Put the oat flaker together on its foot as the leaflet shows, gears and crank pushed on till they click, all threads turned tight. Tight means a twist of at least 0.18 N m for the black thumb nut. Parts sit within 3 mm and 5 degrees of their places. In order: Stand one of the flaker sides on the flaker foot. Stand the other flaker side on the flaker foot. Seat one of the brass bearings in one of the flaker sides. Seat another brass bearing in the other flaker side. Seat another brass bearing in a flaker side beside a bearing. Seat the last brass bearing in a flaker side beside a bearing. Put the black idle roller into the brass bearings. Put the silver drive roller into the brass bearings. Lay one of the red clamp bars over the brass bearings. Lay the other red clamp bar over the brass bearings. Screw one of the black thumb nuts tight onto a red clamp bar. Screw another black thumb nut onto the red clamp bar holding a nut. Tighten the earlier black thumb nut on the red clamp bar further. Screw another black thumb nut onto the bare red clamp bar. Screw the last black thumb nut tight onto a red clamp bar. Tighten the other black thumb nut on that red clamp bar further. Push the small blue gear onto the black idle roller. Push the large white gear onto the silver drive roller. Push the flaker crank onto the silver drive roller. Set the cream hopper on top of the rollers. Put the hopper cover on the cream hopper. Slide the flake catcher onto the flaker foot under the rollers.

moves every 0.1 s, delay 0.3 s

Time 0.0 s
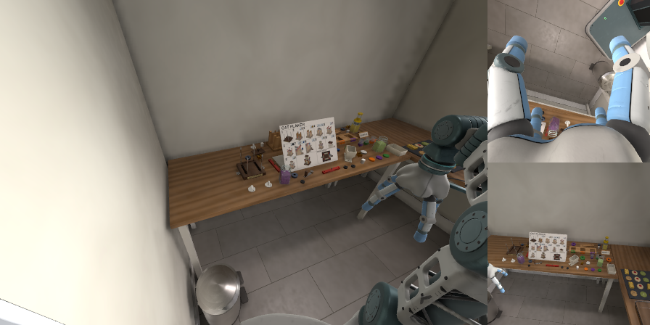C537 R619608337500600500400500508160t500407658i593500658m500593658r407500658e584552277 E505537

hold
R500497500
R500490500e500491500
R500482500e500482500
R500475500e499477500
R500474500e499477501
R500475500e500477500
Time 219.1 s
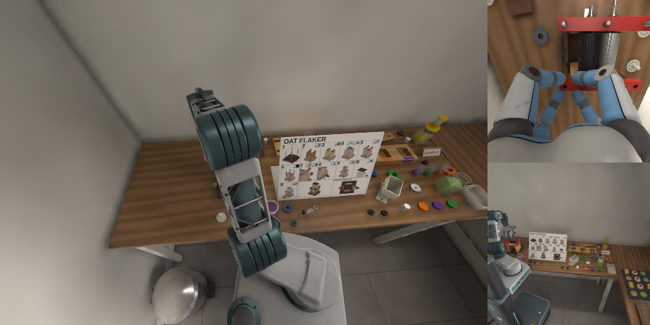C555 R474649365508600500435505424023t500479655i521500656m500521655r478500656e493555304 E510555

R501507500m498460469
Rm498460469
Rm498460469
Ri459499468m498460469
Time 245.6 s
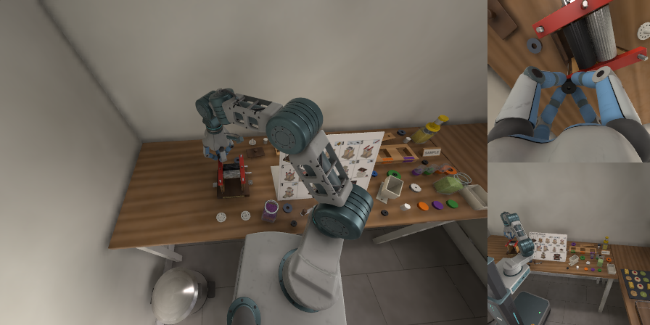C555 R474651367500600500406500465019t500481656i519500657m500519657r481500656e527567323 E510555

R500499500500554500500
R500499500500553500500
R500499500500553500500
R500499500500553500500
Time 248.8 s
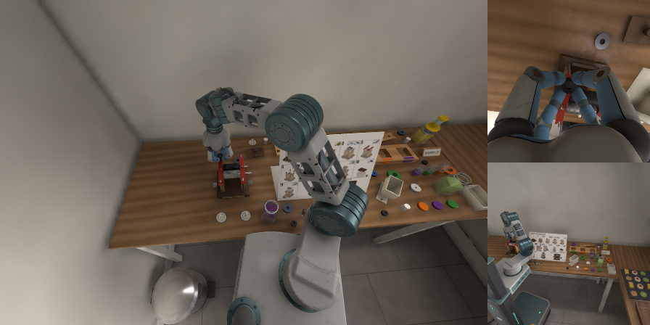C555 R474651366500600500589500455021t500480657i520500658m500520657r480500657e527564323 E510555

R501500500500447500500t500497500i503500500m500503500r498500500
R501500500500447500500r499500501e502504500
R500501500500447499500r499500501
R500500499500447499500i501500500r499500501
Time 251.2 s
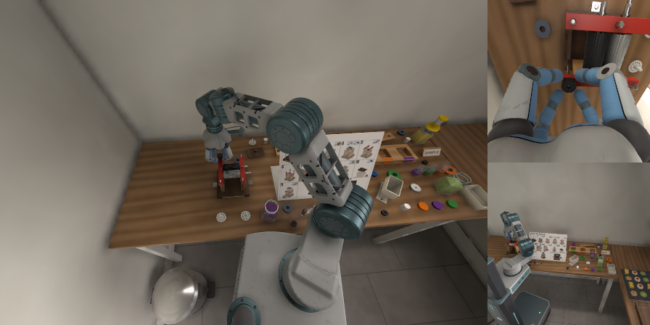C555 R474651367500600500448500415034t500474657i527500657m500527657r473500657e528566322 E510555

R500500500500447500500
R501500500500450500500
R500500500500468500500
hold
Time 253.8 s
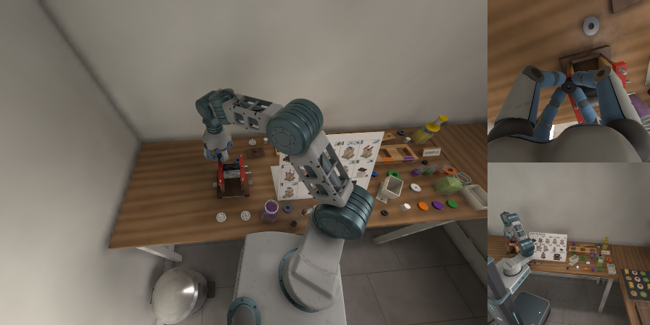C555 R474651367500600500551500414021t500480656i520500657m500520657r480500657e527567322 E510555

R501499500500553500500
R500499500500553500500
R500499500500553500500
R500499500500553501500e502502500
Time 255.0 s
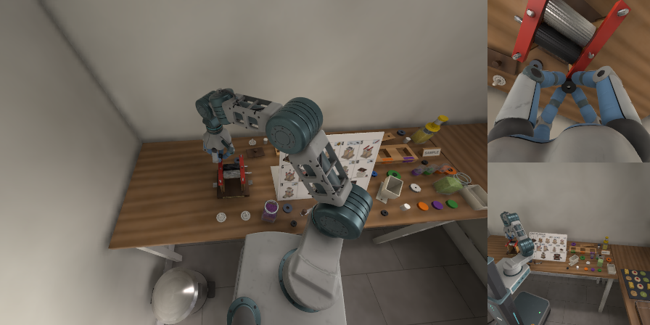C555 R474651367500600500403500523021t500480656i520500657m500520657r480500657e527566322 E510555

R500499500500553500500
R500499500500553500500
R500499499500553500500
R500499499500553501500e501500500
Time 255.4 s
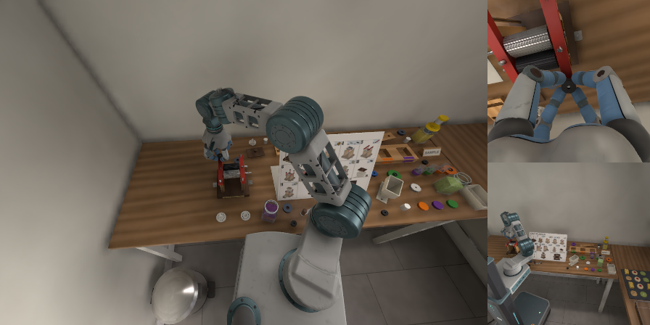C555 R473651367500600500447500585021t500480656i520500657m500520657r480500657e527566322 E510555

R500499500500553500500
R500499500500553500500
R500499500500554500500
R500499500500554501500e502499500
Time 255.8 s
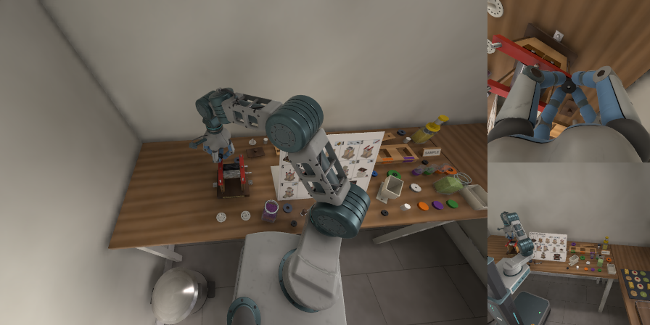C555 R474651367500600500523500597021t500480656i520500657m500520657r480500657e527565322 E510555

R500499500500553501500
R500499500500553500500
R500499500500553500500e500500500
R500499500501553500500
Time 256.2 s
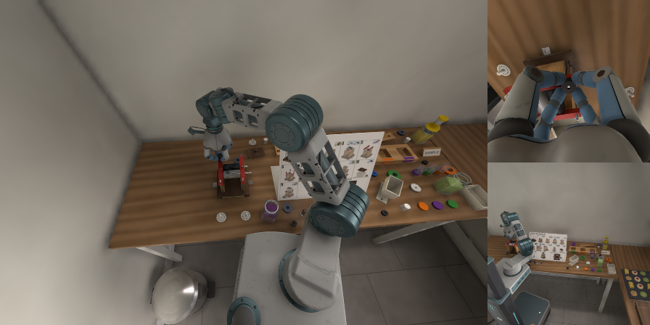C555 R474651367500600500585500553021t500480656i520500657m500520657r480500657e527565323 E510555

R500499500501553500500
R500499500500542500500
R500499500500521500500
hold
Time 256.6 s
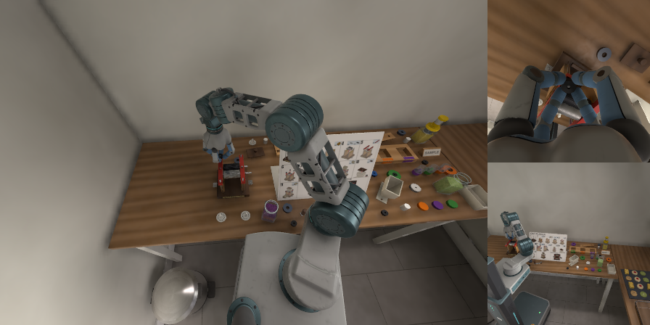C555 R474651367500600500598500478021t500480656i520500657m500520657r480500657e527565323 E510555

hold
R500499500500500500500
hold
R500498500500498500500t500503499i493500497m500494498r507500497
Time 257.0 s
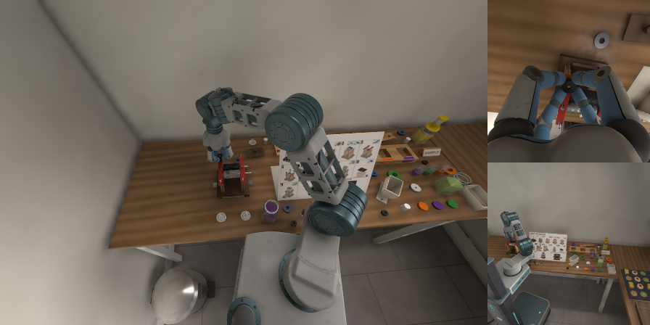C555 R474651367500600500587500451021t500480656i520500657m500520657r481500657e526564323 E510555

R500498500500495500500t500501500i500500501m500501500r499500500
R500498500500483500500t500498500i502500500m500502500r498500500
R500498500500463500500t500496500i504500500m500504500r496500500
R501499500500449500500e503503499
R501500500500444500500t500497500i504500500m500503500r496500500
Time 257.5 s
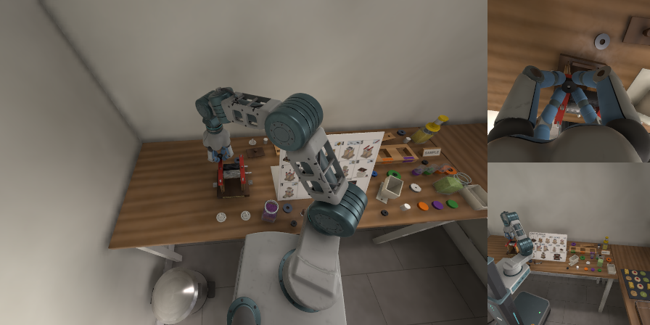C555 R474651367500600500590500457023t500479657i521500658m500521657r479500657e526564323 E510555

R501501499500444500500t500498500m500503500r497500500
R499500500500444500500i502500500r497500500
R500500500500443500500t500498501
R501500500500443500500
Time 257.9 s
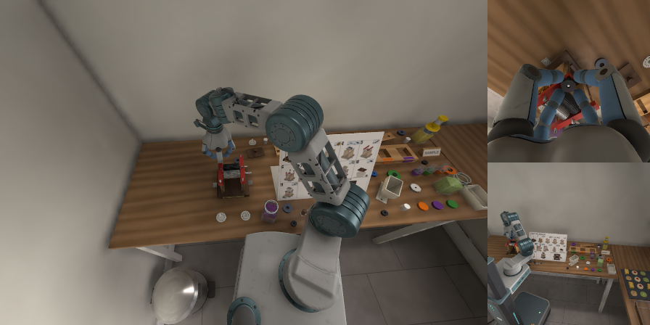C555 R474651367500600500596500528030t500475657i525500657m500525657r475500657e527565323 E510555

R501500500500444500500e502505500
R500500500500444500500
R500500500500443499500
R500500500500443499500
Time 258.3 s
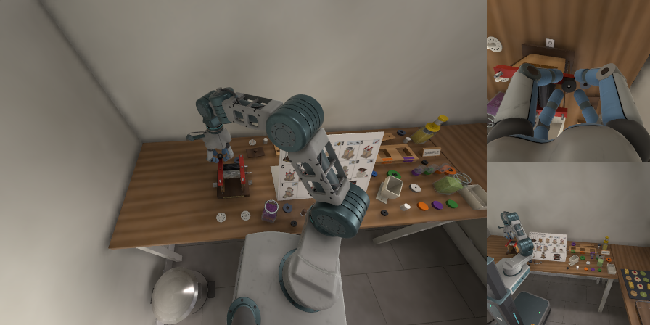C555 R474651367500600500543500590034t500473657i526500657m500526657r473500657e527565323 E510555

R499500500500444500500
R500500500500444500500
R500500500500443500500
R500500500500443500500e500503501
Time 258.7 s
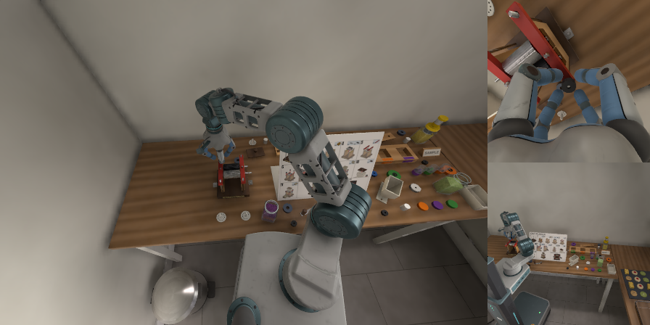C555 R474651367500600500462500593034t500473658i526500657m500526657r473500657e527566323 E510555

R500500500500444500500
R501500499500444499500
R500500499500444499500
R500500500500443500500
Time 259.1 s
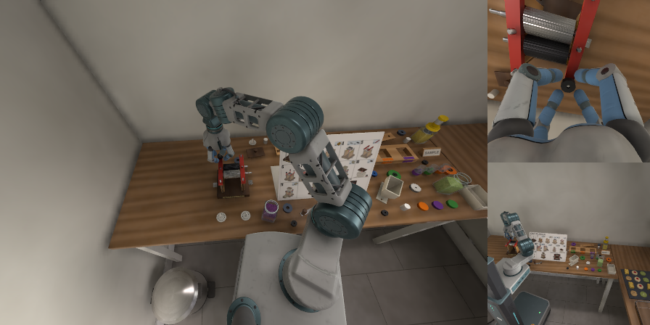C555 R474651367500600500406500534034t500473658i526500657m500526657r473500657e527566323 E510555

R500499501500443500500e501504500
R500499500500444500500
R500500499500444500500
R500501500500444500500
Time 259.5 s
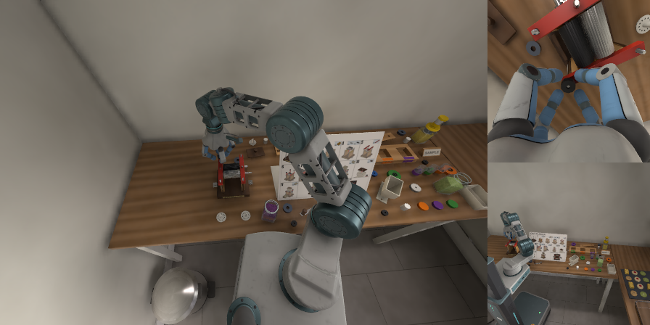C555 R474651367500600500411500454034t500473658i526500657m500526657r473500657e527566323 E510555

R500500500500443500500
R500500500500443500500
R500500500501444500500
R500500500501444500500e501503498
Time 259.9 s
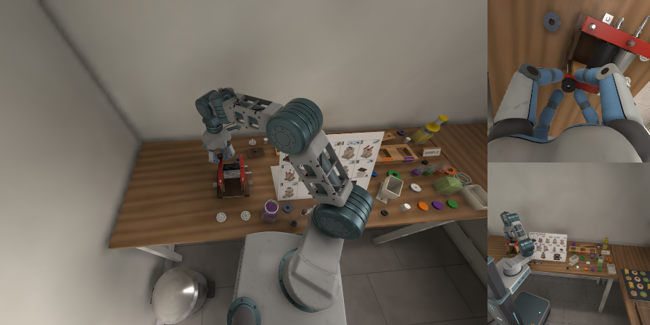C555 R474651367500600500474500403034t500473658i526500657m500526657r473500657e527567323 E510555

R500499500500456500500
R501499500500478500500
R500500500
hold
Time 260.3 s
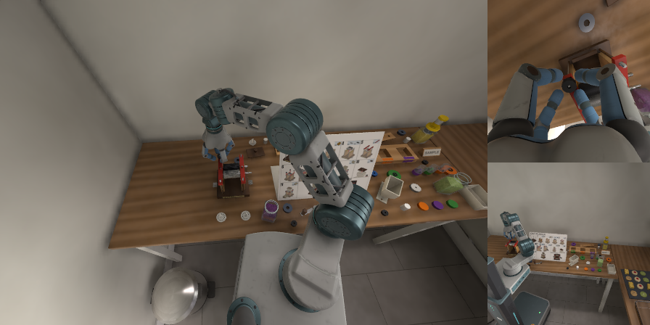C555 R473651367500600500553500415034t500473658i526500657m500526657r473500657e527567322 E510555

hold
Rt500505500i495500500m500496500r505500500
hold
Rt500505500i495500500
Rt500505500i495500500m500496500r505500500
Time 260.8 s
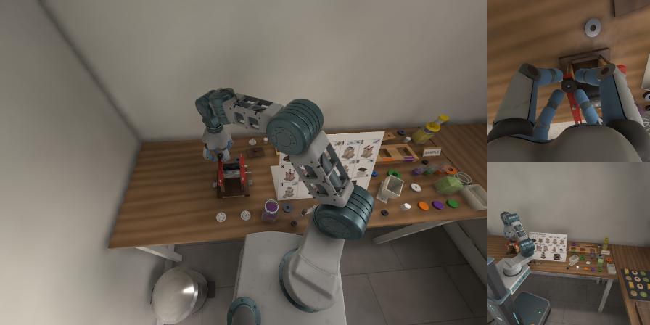C555 R474650367500600500562500421034t500473658i526500657m500526657r473500657e528567322 E510555

Rm500496500r504500500
Rt500501500i499500500m500500501r501500500
Rt500503498i495500497m500496498r504500498
Rt500507496i490500494m500492495r509500495
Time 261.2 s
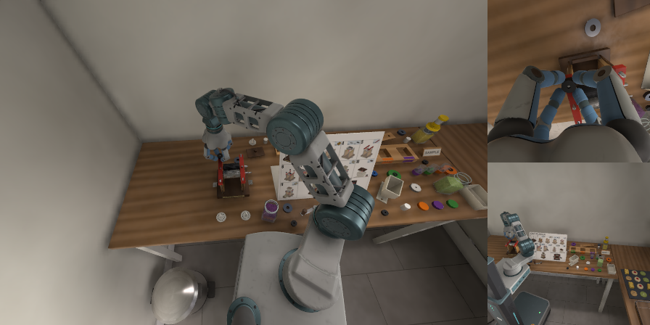C555 R474651367500600500562500421024t500479658i521500658m500522657r478500657e528567322 E510555

R500501499500501500500t500508495i487500493m500489494r511500494
R500500499500504500500t500508496r511500494
R500499499500517500500
R500499499500537500500t500508496i487500494m500489495r512500494
R500499499500550500500
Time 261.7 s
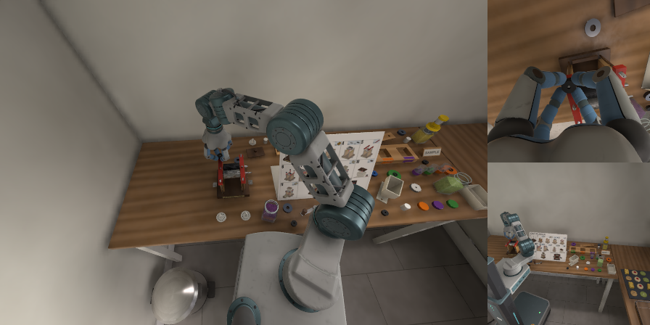C555 R474651367500600500561500421019t500481657i519500657m500520656r481500656e528567322 E510555

R500499499500555500500
R500499500500556501500
R500499500500556501500e501502501
R500499499500555500500
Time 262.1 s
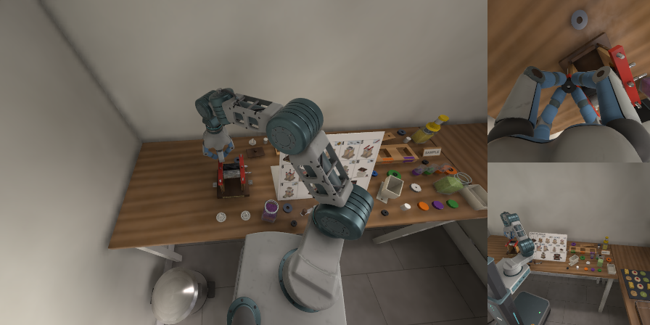C555 R474651366500600500519500402019t500481656i519500656m500519656r481500656e527567322 E510555

R500499499500555500500
R500499500500555500500
R500499500500555500500
R500499500500556501500
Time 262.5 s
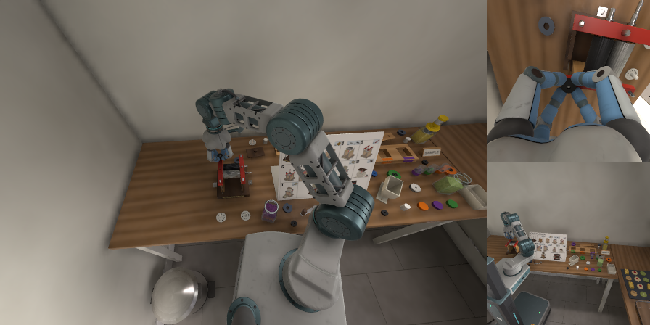C555 R474651367500600500441500419019t500481656i519500656m500519656r481500656e527567322 E510555

R500499499500556501500
R500499499500556500500e501502499
R500499500500555500500
R500499500500555500500
